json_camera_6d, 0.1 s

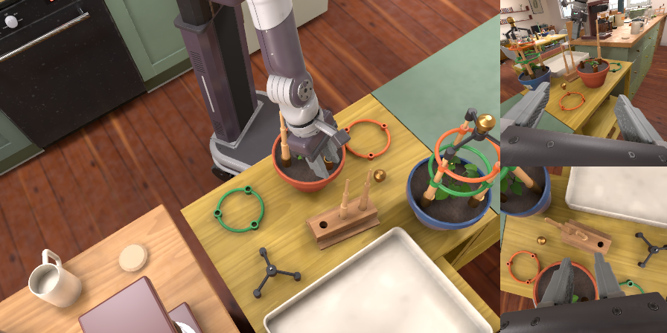R 158 -4 956, 40 60 69, -56 76 -33, 32. L 293 -470 1193, -27 92 -27, -83 -9 55, 94. Base. Camera 1876, -12 -49 -86
{"right": {"position": [0.158, -0.004, 0.956], "rotation": [0.721, 0.257, -0.643, -0.565, 0.756, -0.332], "gripper": 0.032}, "left": {"position": [0.293, -0.470, 1.193], "rotation": [-0.479, -0.376, -0.793, -0.834, -0.088, 0.545], "gripper": 0.094}, "base": [0.000, 0.000, 0.000]}

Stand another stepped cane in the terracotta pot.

{"right": {"position": [0.177, 0.013, 0.962], "rotation": [0.724, 0.256, -0.641, -0.566, 0.751, -0.339], "gripper": 0.032}, "left": {"position": [0.293, -0.470, 1.193], "rotation": [-0.480, -0.376, -0.793, -0.833, -0.088, 0.546], "gripper": 0.094}, "base": [0.000, 0.000, 0.000]}
